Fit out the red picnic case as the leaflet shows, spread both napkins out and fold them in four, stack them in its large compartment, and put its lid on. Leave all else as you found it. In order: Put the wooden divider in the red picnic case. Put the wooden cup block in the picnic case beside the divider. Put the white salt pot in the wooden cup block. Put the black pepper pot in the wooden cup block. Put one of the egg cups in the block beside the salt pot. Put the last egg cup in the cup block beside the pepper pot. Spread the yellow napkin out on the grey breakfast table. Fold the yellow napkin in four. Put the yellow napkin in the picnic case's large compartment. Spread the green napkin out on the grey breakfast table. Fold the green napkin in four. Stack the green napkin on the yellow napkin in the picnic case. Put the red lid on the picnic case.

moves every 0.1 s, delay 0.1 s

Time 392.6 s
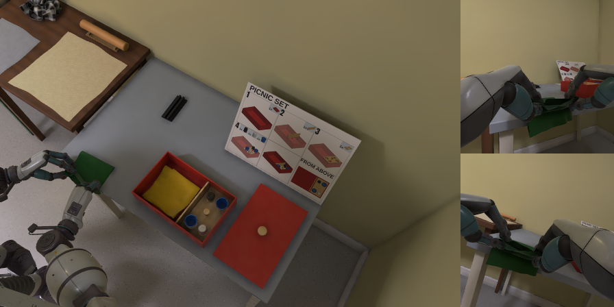C563 R375818366505576565543440567018t521540653i530578657m505579655e433741239 L353817384581559501457560433022t521464653i530423656m505420656e195786321

Rt500470500i500522498m500521499 Lt500526500i500479498m500476498
Rt500488499i500510498m500510499 Lt500509499i500488498m500490498
hold
hold
hold
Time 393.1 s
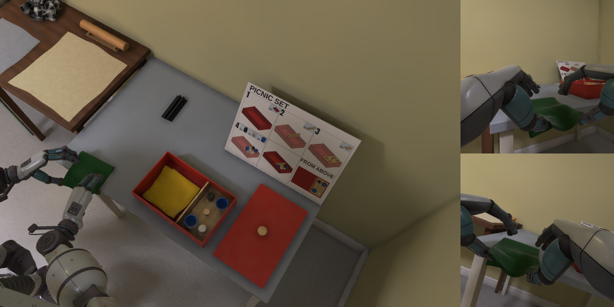C563 R375818366505576565543440567072t521512653i530604655m506604654e433741239 L353817384581559502457560433072t521489653i530397654m506396655e195786321

hold
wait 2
R500499500
hold
L500499500
hold
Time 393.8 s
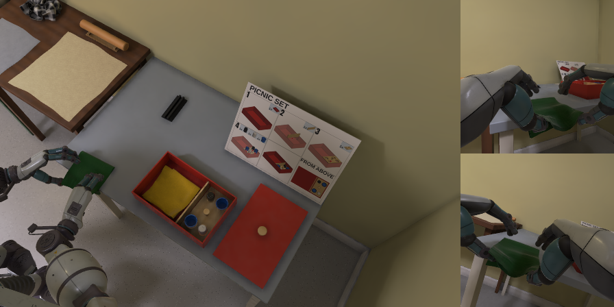C563 R375818366505576565543440567072t521512653i530604655m506604654e433741239 L353817384581559501457560433072t521489653i530397654m506396655e195786321

hold
R499499499 L499500499
R497496493 L494495494
R494491486 L488490489e486492492
R493487482 L485486485501500501500e483490489
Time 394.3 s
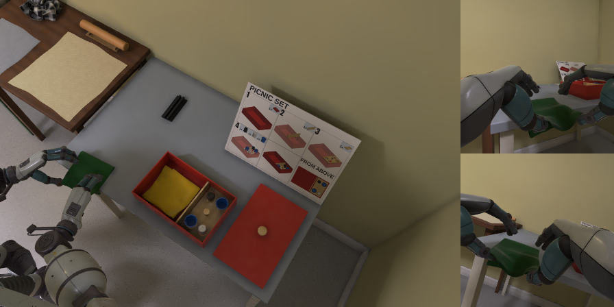C563 R374816363505576565543440567072t521512653i530604655m506604654e433740237 L351815382580559501457560433072t521488653i530397654m506396655e193785319

R492484483500499498500 L486485485502499502500e485491486
R494486490499496493500 L492488489506498505500e494495482
R496487497499493489500 L497491494511497508500e501498480
R498487504499492487500 L501491497513496510500
R499489506499492487500 L501492498514496511500
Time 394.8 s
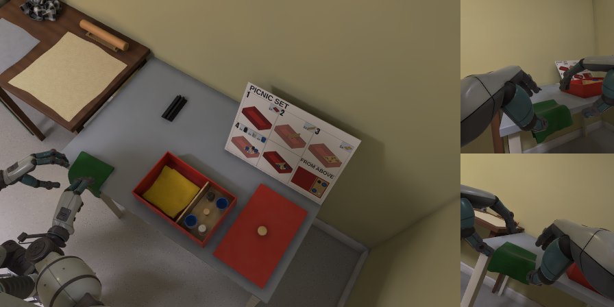C563 R371809359510576565530436571072t521512653i530604655m506604654e435735234 L347810378574567512453564439072t521488653i530397654m506396655e190783311

R499490506500494489500 L501492498514496511500
R499493504500495492500 L501492498514496511500
R499496502500497495500 L501492498514496510500
L501492498513496510500
L501494498511497509500
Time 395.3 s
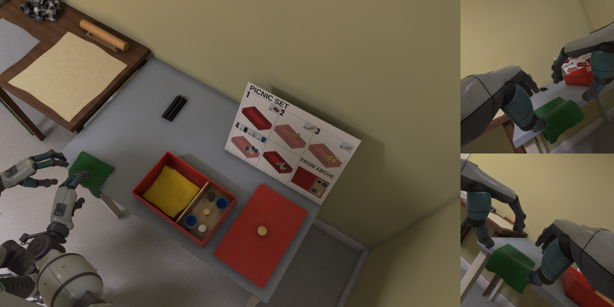C563 R371806361515574565516433573072t521512653i530604655m506604654e436734235 L347806378559574534444567451072t521488653i530397654m506396655e196783300

L501495499508497507500
hold
hold
L500500501501500500500
hold
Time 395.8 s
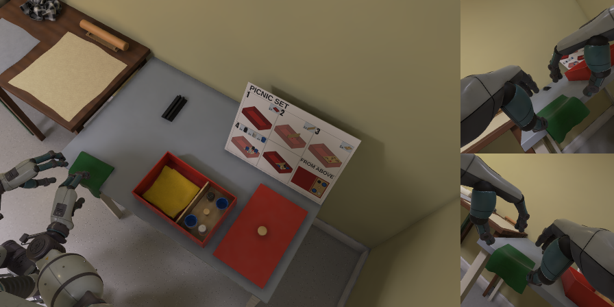C563 R371806361515574565516433572072t521512653i530604655m506604654e436734235 L347805378553574541441567455072t521488653i530397654m506396655e199783296

hold
hold
hold
hold
hold
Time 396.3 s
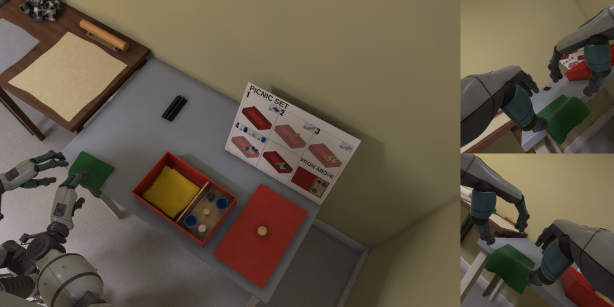C563 R371806361515574565516433572072t521512653i530604655m506604654e436734235 L347805378553574541441567455072t521488653i530397654m506396655e199783296

hold
L500500499e496500508
Le492501517
Le489501524
L500501500e488502528
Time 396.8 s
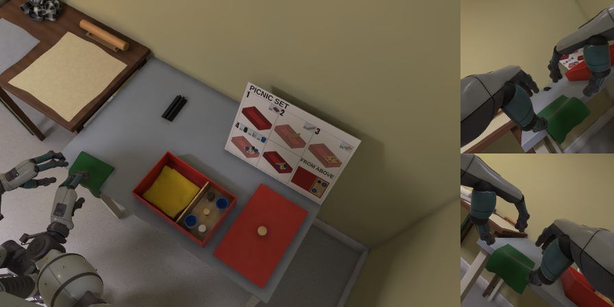C563 R371806361515574565516433572072t521512653i530604655m506604654e436734235 L347805378553574541441567455072t521488653i530397654m506396655e196783301

Le488501531
L500501499e488501534
Le489500536
L500502499499501500500e489499539
L500500500e490498541
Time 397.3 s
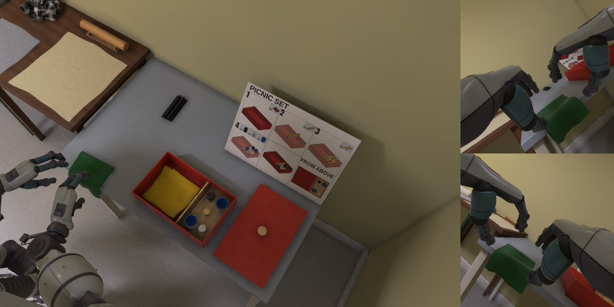C563 R371806361515574565516433572072t521512653i530604655m506604654e436734235 L347805378553574541441567455072t521488653i530397654m506396655e190784317

Le491497543
Le493496545
Le495495547
L500501499e496494547
Rt500498500i500502500m500502500 Lt500502500i500498500m500498500e498494541
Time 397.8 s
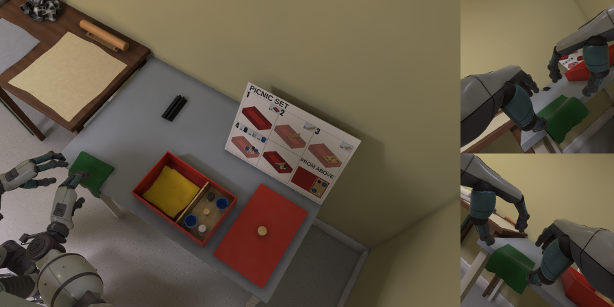C563 R371806361515574565516433572072t521512653i530604655m506604654e436733235 L347805378554574541441567455072t521488653i530397654m506396655e187782339

Rt500495500i500505500m500506500 L499501500500500501500t500505500i500494500m500495500
Rt500492500i500509500m500509500 Lt500508500i500491500m500491500
Rt500493500i500507500 Lt500510500i500489500m500489500
Lt500508500
hold
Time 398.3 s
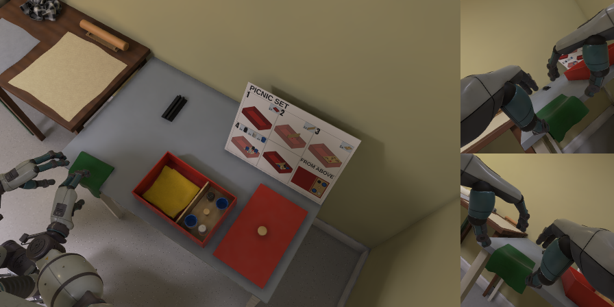C563 R371806361515574565516433572089t521504653i530613655m506613654e436733235 L347805378553574541441567455094t521499654i530385655m506384655e186781345

hold
hold
R500502500501500500500 L501502500500500499500
R500509500504500499500 L501509500503500496500e499501493
R499517500508500498500 L501518499505500493500e499501495
R499526500513500497500 L501528499508500490500e501501504
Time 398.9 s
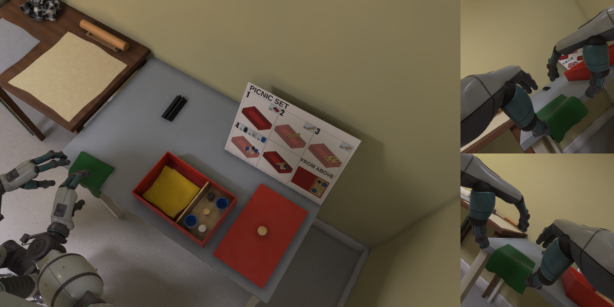C563 R371808361515572568516430570090t521503653i530613655m506613654e434736236 L347807378555572542443570457097t521501653i530384654m506383655e186781343

R498531500516500496500 L502532499509500487500e506502511
R498535501517500496500 L502536499510500486500e512504513
R498535501517500496500 L502537498511500486500e519507514
R499533502517500496500 L503535499511500486500
R499530503515500497500 L505531501509500487500
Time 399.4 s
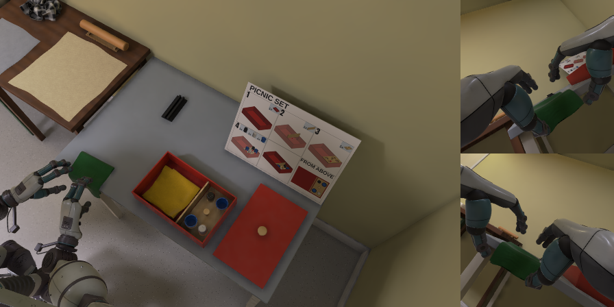C563 R371823362519549585510413548090t521503653i530613655m506613654e425753242 L349822378569549553461587470097t521501653i530384654m506383655e193783350

R502521510510501498500e486524520 L509521506506500491500
R505512517505501499500 L513512511
R508504522 L516504515
R509501522 L517501517500500500500
R508500522 L517500516
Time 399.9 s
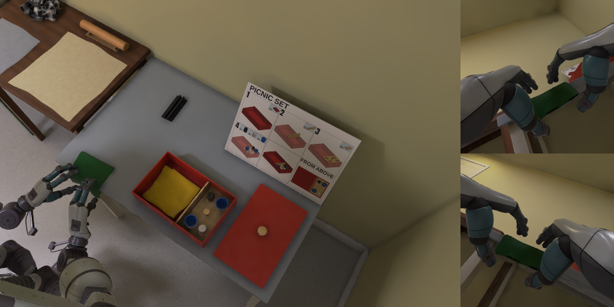C563 R373829369520537591508407536090t521503653i530613655m506613654e421760250 L354829382574537557470593477097t521501653i530384654m506383655e203787354

R509501522 L517500516
R509499522 L515500516
R508500519 L514500515
R504500512 L509500509
hold
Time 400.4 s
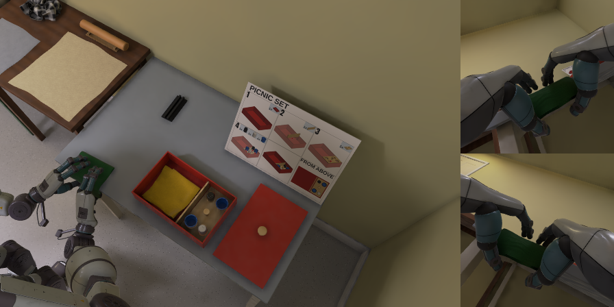C563 R377830380520537591509407536090t521503653i530613655m506613654e421761255 L362829390574537557471593477097t521501653i530384654m506383655e210789358

hold
hold
hold
R500495500t500502500m500499500 L500495500i500502500m500501500
R500491500t500505500i500496500m500495500 L500490500t500496500i500506500m500505500
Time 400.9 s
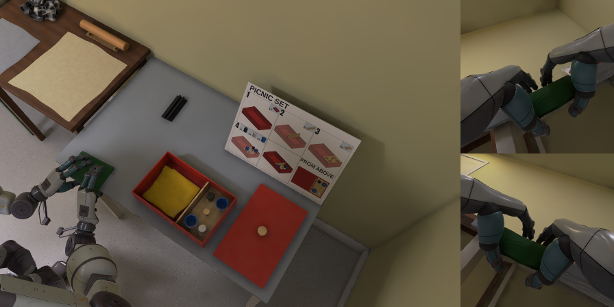C563 R377830380520537590509407536090t521503653i530613655m506613654e421761255 L362829390574537556471593477097t521501653i530384654m506383655e209789358

R500489500t500506500 L499488499
R500491499t500505500i500496500m500495500 L498490497t500496500i500506500m500505500
R499492496t500505500i500496500m500495500 L495494494t500496500i500506500m500505500
R497495494t500504500i500496500m500495500 L493496491i500506500m500505500
R495497491t500504500i500496500m500495500 L492499489t500496500i500506500m500505500
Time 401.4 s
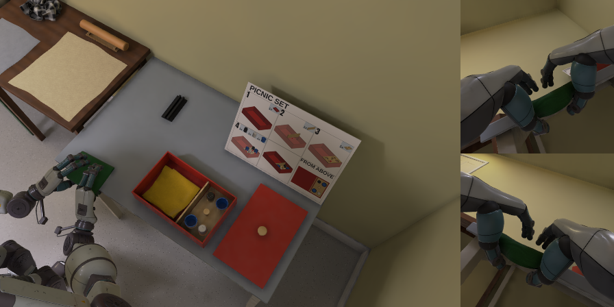C563 R376825379520538590509407537076t521510653i530607655m506606654e422759253 L361825389574537556470593477084t521496653i530393654m506390655e206788357

R494498491t500504500i500496500m500495500e502497497 L492499489t500496500i500506500m500505500
R494498490t500504500i500496500m500495500 L493497490t500496500i500505500m500505500
R494498490t500504500i500496500m500495500 L493496490t500496500i500505500m500505500
R494497489t500504500i500495500m500495500 L493495490t500496500i500505500m500505500e492498492
R494496490t500504500i500495500m500495500 L493495490t500496500i500505500m500505500
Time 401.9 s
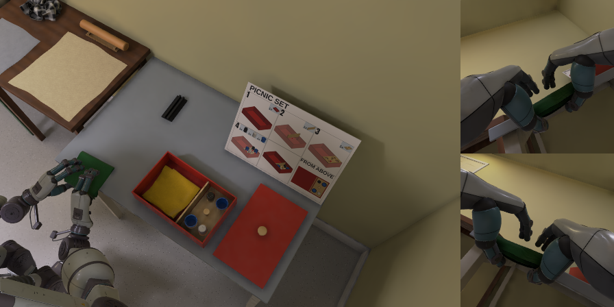C563 R374824374520538590509407537064t522516653i530601655m506598654e423758250 L358824384574537556470593477071t521490653i530401654m506398655e202787354

R494495491t500499500i500495500m500495500 L495492492t500496500i500505500m500505500
R495495492i500495500m500495500 L496492494t500496500i500505500m500505500
R497493494i500495500m500495500 L497491496t500496500i500505500m500505500
R498492497i500494500m500495500 L497490497t500496500i500505500m500505500
R499491498i500494500m500495500 L498490498t500495500i500505500m500505500
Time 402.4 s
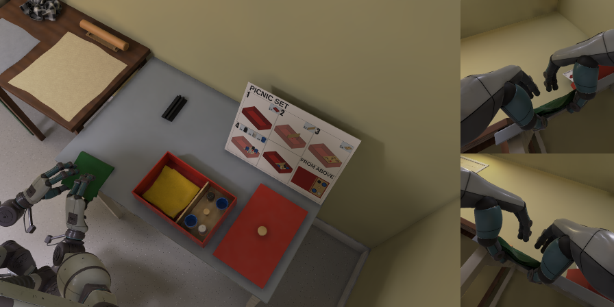C563 R371821370520538590509407537056t521515653i530594655m506591654e423756247 L355820380574537556470593477057t521484653i530409654m506406655e199786352

R499491499i500494500m500495500 L498490499t500495500i500504500m500505500
R500491499i500494500m500495500 L499490500t500495500i500504500m500505500
R500492499i500494500m500495500 L499491500t500495500i500504500m500505500
Ri500494500m500495500 L499495499t500495500i500504500m500505500
R500500499i500494500m500495500 L499500499t500494500i500504500m500505500
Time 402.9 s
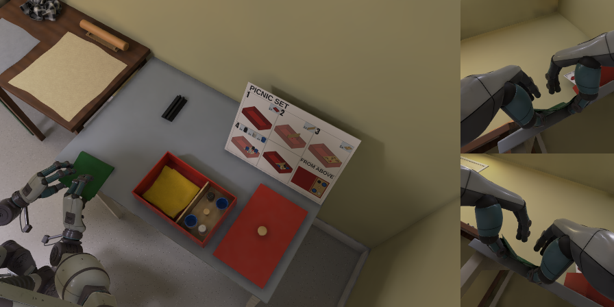C563 R371817370520538590509407537048t522515653i530584655m506583654e424755246 L355815380574537556470593477043t521477653i530415654m506413655e197785352

R500503498i500494500m500495500 L499503499t500494500i500504500m500506500
R500504498i500494500m500495500 L499503499t500494500i500504500m500506500
R500503499i500494500m500495500 L499503499t500494500i500505500m500506500
R499503499i500494500m500495500 L499504499t500494500i500505500m500506500
R499503499i500493500m500495500 L499503500t500494500i500505500m500506500
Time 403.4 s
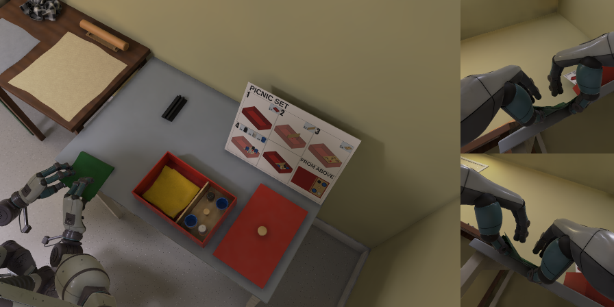C563 R371818369520537590509407536040t522515653i529575655m506575655e424755246 L354816379574537556470593477027t522469654i530422655m506422655e197785352

R500504499i500493500m500495500 L499503499t500494500i500505500m500506500
R500503499i500493500m500495500 L499503499t500494500i500505500m500506500
R500503498i500493499m500495500 L499503499t500494500i500505500m500506500
R499503498i500493499m500495500 L499503500t500494500i500505500m500506500
R500504499i500494499m500495500 L499504499t500494500i500505500m500506500
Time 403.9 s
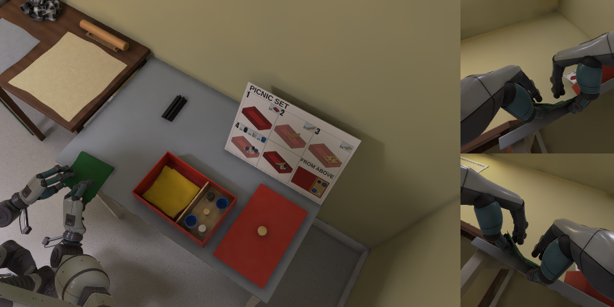C563 R371820368520537590509407536031t522515653i529565655m506568655e423756246 L353818379574537556471593477010t522460654i530429655m506431655e197785352

R500504499m500495500 L499504499t500494500i500505500m500506500
R500503499t500509500i500499500m500499500 L499503499t499494500i500506500m500506500
Rt500517499i500495498m500498498 L499503499t499494499i500506499m500504499
Rt500509500i501500500m500498500 L499503499t500492499i500506499
Rt500507500m500497500 Lt500490497i500506498m500504498
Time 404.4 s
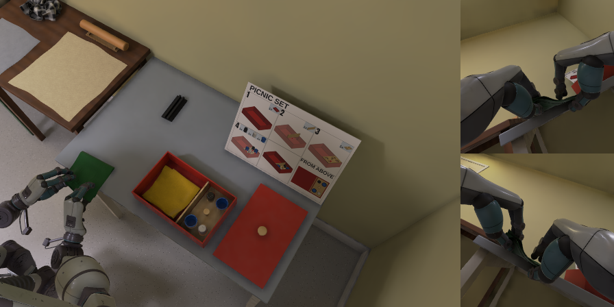C563 R371821368520537590509407536013t522526653i529557653m506563654e423756246 L353819378574537556470593477000t522456655i530435655m506438656e197785352

R500499500t500505501i500505502 L500499500t501479493i499513495m501507496
R501494501498500501500t500509500 L501494501498500502500t503468487i499521491m501511494
R502489502496500502500t500510500 L502488503495500503500t503466486i499522490m501512494
R502485503495500503500t500510499 L502485503494500503500
R501487502495500503500t500508500e510487497 L501486503495500503500
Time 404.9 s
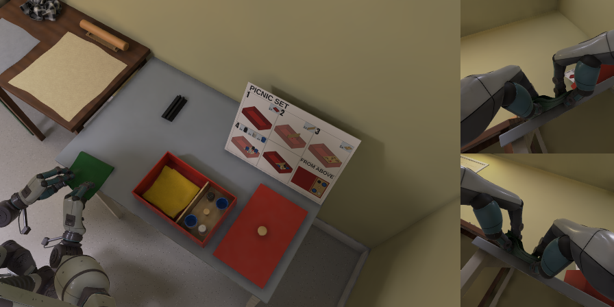C563 R371818368520541589510409540004t522536653i530560654m506560654e425753244 L353817379573541555468591473000t521455654i526435655m505439655e196784351

R501491502497500502500t500507500 L501491501
Rt500506500
Rt500507500
Rt500508499
Rt500505499i500497499
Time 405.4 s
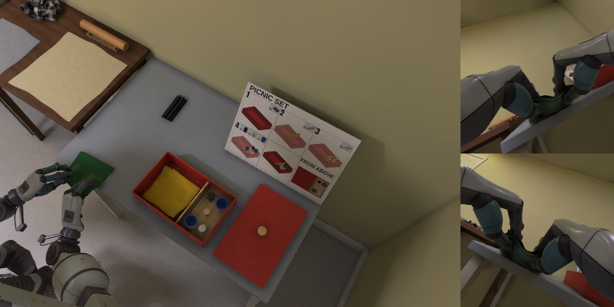C563 R371815369519545587512411543000t522543654i530563655m506560654e427751244 L354814379572545553466589471000t522455654i528436655m505440655e195784350

Rt501516495i499489496m500496498
Rt502526490i499481492m501492496
R501494501498500502500t503532487i499478490m501490495 L501494502498500502500
R502482503494500504500 L502483504494500504500
R505471505491500506500i500478490 L504471505491500506500e493500481
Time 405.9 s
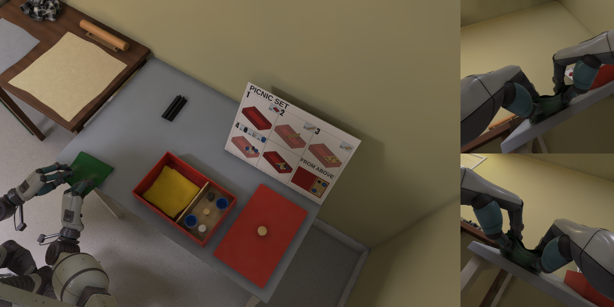C563 R372813370518548586515412546000t522545654i529563655m506559654e428749243 L354812380571548552464587468000t522455654i528436655m505440655e194784349

R506466506489500507500m501492495 L506466506489500507500e496503469
R507465506488500508500 L507464506488500507500
R511461507489500508500 L510460507489500507500
R517459506489499507500 L516457508490500507500e518506520
R523456508489499507500 L523456508490500507500e530508538
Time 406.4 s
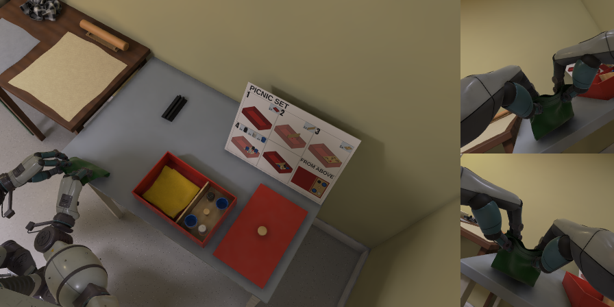C563 R376795372511566575525425562000t522545654i530563655m507559654e437734238 L358794383564565541454575452000t522455654i528436655m505440655e196786343

R530454508488500507500 L530454508488500508500e545510548
R537454507488500508500 L536455506487501508500e559511547
R545459504490500507500 L545460504489501508500e572511539
R552469502491500507500 L552470502491501507500e578510528
R557481500493501505500 L558482500493501505500e578508517
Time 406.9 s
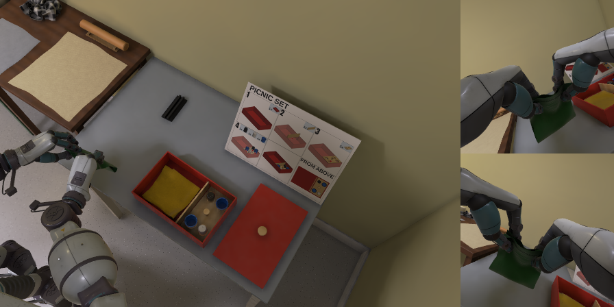C563 R395775375502579561532442575000t523545654i530563655m507559654e444708231 L378774386555579527446558439000t522455654i528436655m505440655e226791363

R561492498495501504500 L560491499495501504500e573505509
R562498498496501503500 L561497499496501503500e568501505
R562498498496501502500 L561497499496501502500e566497503
R561499498496501502500 L561500499496501502500e563494501
R561500498496502502500 L561500499496501502500e562492500
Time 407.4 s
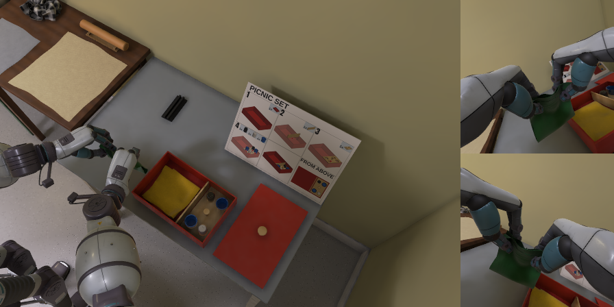C563 R425774374498584554536450579000t523546654i530563655m507559654e444694223 L408772385551584519442550436000t522455654i528436655m505440655e261791366

R561499498496502503500 L562499499496501502500e560488500
R561500497496501503500 L562500499496501502500e558484504
R561499497496501502500 L561500498496501502500e555474523
R558501498496501502500 L558501499497501502500e551465540
R548500499497501502500 L548501501497500502500e541462544
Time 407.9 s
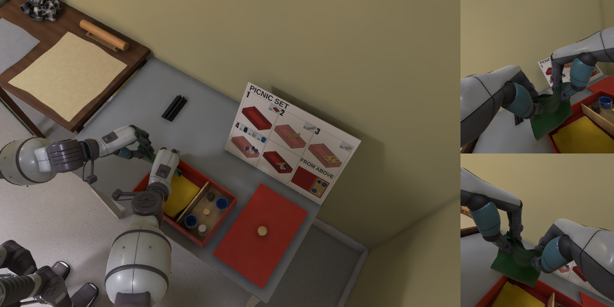C563 R455774373495587549540457581000t523546654i530563655m507559654e444690222 L438772383547587513438543434000t522455654i528436655m505440655e290781374

R535499500498501501500 L534501501497500501500e530467536
R518499499 L517501501e514480522
Le504493510
hold
R499499500
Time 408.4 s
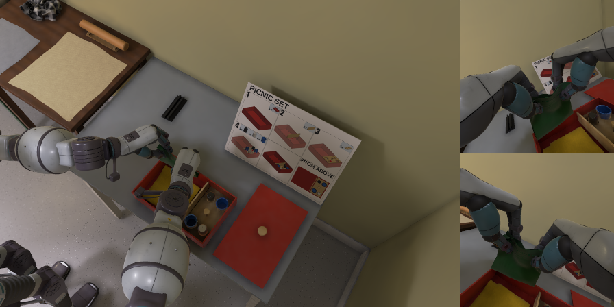C563 R465774373494588547541459582000t523546654i530563655m507559654e445689223 L447772384546588511438541433000t522455654i528436655m505440655e298772384

hold
hold
hold
R500500501 L500501501
hold
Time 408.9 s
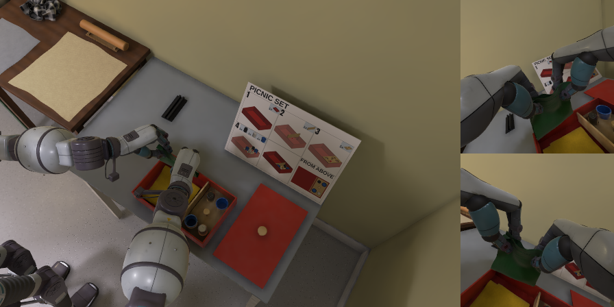C563 R465773373494588547541459581000t523546654i530563655m507559654e445689223 L448772384546588511438541433000t522455654i528436655m505440655e298772384

hold
hold
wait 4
R504511502499500502500 L504511501499500501500e502494507
R508523503497500502500 L508523503498500502500e503490513
R508535504496500503500 L508535505496500503500e501494509
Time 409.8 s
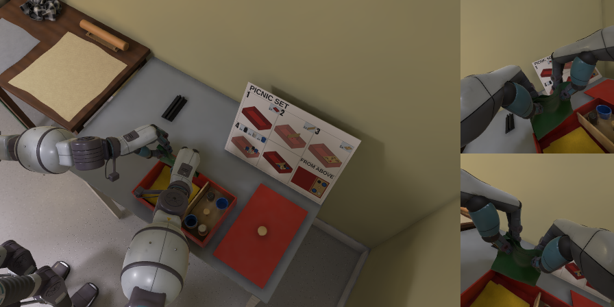C563 R465776373493588546542460582000t523546654i530563655m507559654e446690225 L448774384546588510438540433000t522455654i528436655m505440655e298770387

R505540504496500503500 L506539504495501503500e498502500
R500540499497500502500 L500540500496500503500e495508493
R496535495498500501500 L496535495e493509491
R493527490 L493527490
R492519490 L492519488501501499500
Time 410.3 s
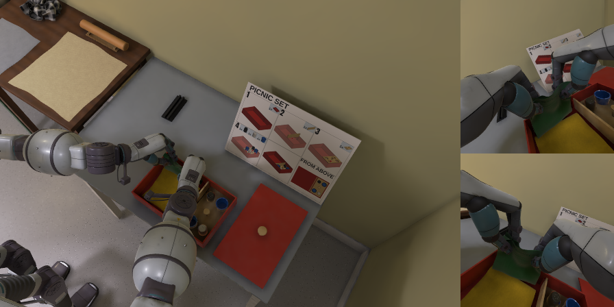C563 R466794373490590541543466584000t523546654i530563655m507559654e446699230 L449793384542591505436534431000t522455654i528436655m505440655e296773384

R492517488501501499500e493514490 L492517488501500499500
R492515489502500498500e492515488 L492516489501500499500
R491515488502500498500e491515487 L491515488501500499500
R491514488502500499500e491515488 L491514488502500499500
R491513489502500499500e490515487 L491513487502500499500
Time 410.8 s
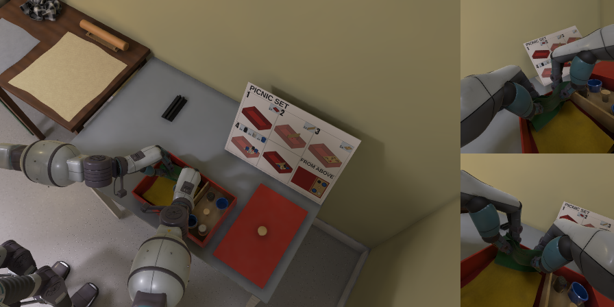C563 R462803367492590543542464583000t523546654i530563655m507559654e442706224 L445801378544590507437536432000t522455654i528436655m505440655e291777380

R491514487e489516487 L491514486501500499500
R490513487502500499500e487517485 L490512487501500499500
R490511487e486517484 L490511486502500499500
R489512486502500499500e484519483 L489512485502500499500
R491510487502500499500 L491511486
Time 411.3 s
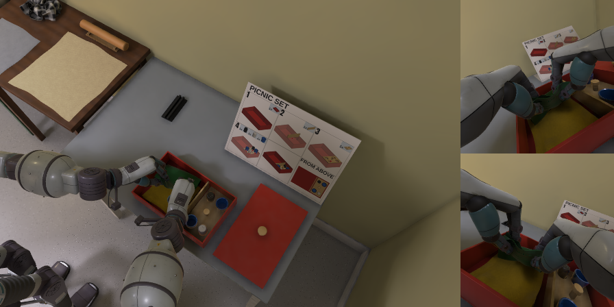C563 R458809361493589546542461582000t523546654i530563655m507559654e436714217 L440807372545589510437539433000t522455654i528436655m505440655e286781376

R495506492 L495505493501500499500
hold
hold
hold
hold
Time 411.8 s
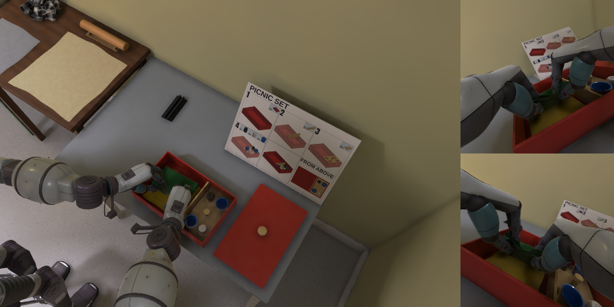C563 R456811358494588547541459581000t523546654i530563655m507559654e433717214 L439809369546588511438541433000t522455654i528436655m505440655e284782374

L500500499
R499499499
R499499499 L500499498
hold
hold
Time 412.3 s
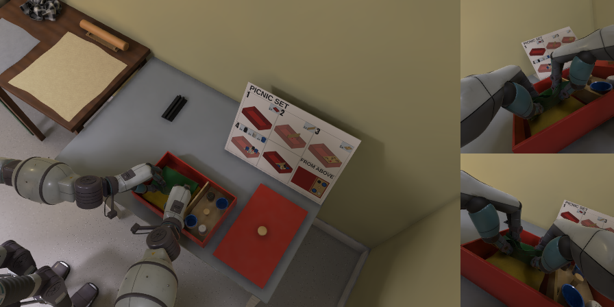C563 R456811358494588547541459581000t523546654i530563655m507559654e433717214 L439809368546588511438541433000t522455654i528436655m505440655e284782374

hold
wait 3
Re499502499
Re496506497
Re494508496
Re494508496
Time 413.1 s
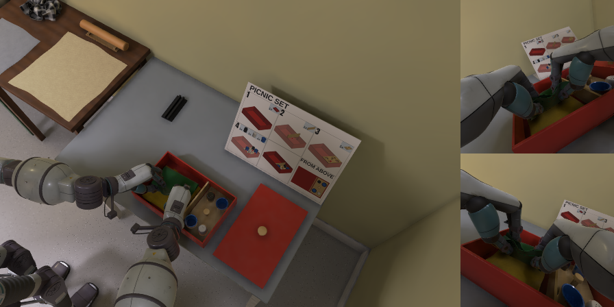C563 R456811358494588547541459581000t523546654i530563655m507559654e432719213 L439809368546588511438541433000t522455654i528436655m505440655e284783374

Re495507497
Re496507498
Re496505497
Re496505498
Re496506498
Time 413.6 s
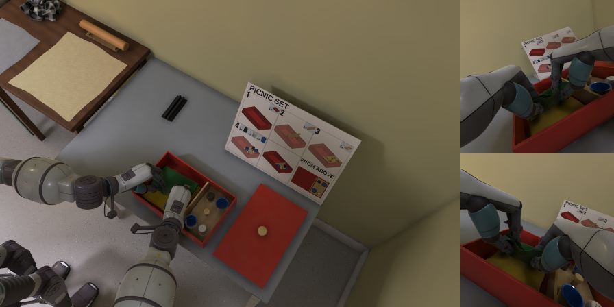C563 R456811358494588547541459581000t523546654i530563655m507559654e430722211 L439809368546588511438541433000t522455654i528436655m505440655e284783374

Re496506498
hold
Re496505498
Re495506498
hold
